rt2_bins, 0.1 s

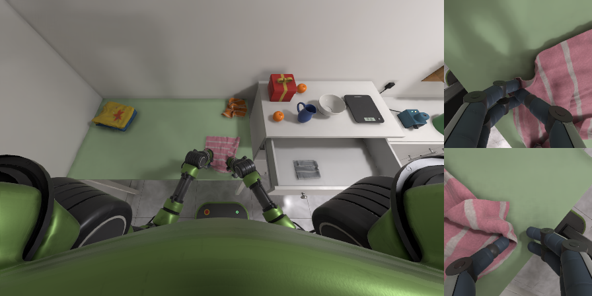R 359 -61 808, 0 0 -100, -79 -61 0, 24, tips 0 -21 145, 12 20 147, -12 20 147. L 402 85 817, 0 0 -100, 84 -54 0, 0, tips 0 4 145, 12 -6 147, -12 -1 146. Base. Head 0 64. Camera 93 0 1683, 43 0 -90, 0 -100 0

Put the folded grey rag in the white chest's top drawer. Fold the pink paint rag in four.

0 128 128 132 128 128 128 207 128 128 128 128 128 128 128 128 128 128 128 128 128 128 128 255 128 128 128 128 128 128 128 128 128 128 128 128 128 128
